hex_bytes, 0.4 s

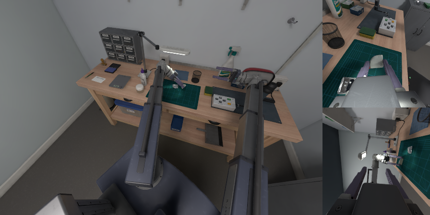R 380 456 679, -94 0 33, 0 100 0, 58. L 176 614 736, 74 66 -15, -1 -20 -98, 41. Camera 720, 0 78 63, 100 0 0

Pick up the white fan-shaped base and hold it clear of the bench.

8648069508027A9806466C8E8AD80D6A5C209EC915
